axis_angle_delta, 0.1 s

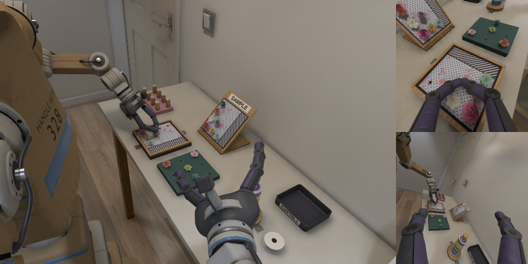R 349 -235 372, 35 93 -7, 86 -29 43, 126, tips 0 -74 146, 0 74 147. L 379 325 47, 49 -50 -71, -72 -69 -1, 0, tips 0 5 145, 0 -6 146. Base. Camera 157 -562 718, 33 73 -60, 92 -38 5

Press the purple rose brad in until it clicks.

right position: 0.0 0.1 0.0; rotation: -0.99 -0.09 -0.13 0.1
left position: -0.3 0.1 -1.0; rotation: 0.54 0.84 0.05 1.1; gripper: 0.0; thumb: 0.0 -2.6 -1.6; index: 0.0 3.9 -2.8
base: 0.0 0.0 0.0
